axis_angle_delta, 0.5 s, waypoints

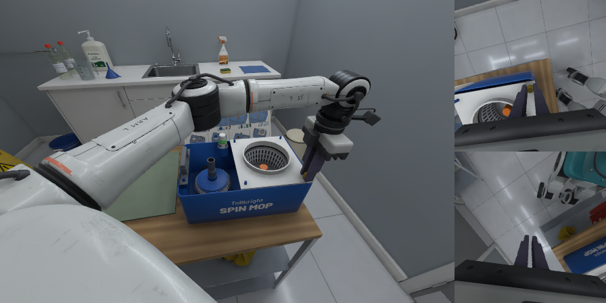R 359 -279 311, 0 2 -100, -7 100 2, 9. L 556 38 192, 1 -1 -100, -77 -63 0, 17. Base. Head 34 40. Camera 137 48 569, 63 43 -64, 56 -83 0

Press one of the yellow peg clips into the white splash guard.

right position: 0.2 0.0 -0.1; rotation: 0.07 1.00 -0.05 0.2; gripper: 0.9
left position: 0.0 0.0 -1.8; rotation: 0.27 0.96 -0.10 0.6; gripper: 0.8
base: 0.0 0.0 0.0
